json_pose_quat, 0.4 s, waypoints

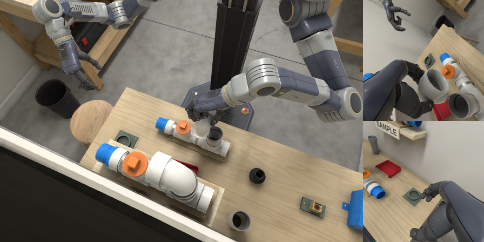R 422 -358 231, -14 40 -91, 94 34 0, 68, tips 15 5 124, 24 88 125, 6 88 125, -10 40 66, -22 39 59. L 435 63 245, 35 1 -94, -1 100 1, 41, tips 15 -19 124, 24 -76 125, 6 -74 125, -10 -43 56, -22 -42 51. Base. Camera 711 156 884, -35 -22 -91, -41 91 -6
{"right": {"position": [0.422, -0.358, 0.231], "rotation": [0.177, -0.559, -0.800, -0.126], "gripper": 0.068, "thumb": [0.015, 0.005, 0.124], "index": [0.024, 0.088, 0.125], "middle": [0.006, 0.088, 0.125], "ring": [-0.010, 0.040, 0.066], "little": [-0.022, 0.039, 0.059]}, "left": {"position": [0.435, 0.063, 0.245], "rotation": [0.176, -0.004, 0.984, 0.003], "gripper": 0.041, "thumb": [0.015, -0.019, 0.124], "index": [0.024, -0.076, 0.125], "middle": [0.006, -0.074, 0.125], "ring": [-0.010, -0.043, 0.056], "little": [-0.022, -0.042, 0.051]}, "base": [0.000, 0.000, 0.000]}

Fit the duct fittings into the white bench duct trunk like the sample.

{"right": {"rotation": [0.176, -0.559, -0.801, -0.125], "gripper": 0.069, "thumb": [0.014, 0.005, 0.124], "middle": [0.006, 0.089, 0.125], "little": [-0.021, 0.039, 0.059]}, "left": {"position": [0.421, 0.104, 0.233], "rotation": [0.170, -0.003, 0.985, 0.006], "gripper": 0.026, "thumb": [0.020, -0.058, 0.110], "index": [0.022, -0.053, 0.119], "middle": [0.005, -0.057, 0.119], "ring": [-0.011, -0.043, 0.056], "little": [-0.021, -0.042, 0.050]}}
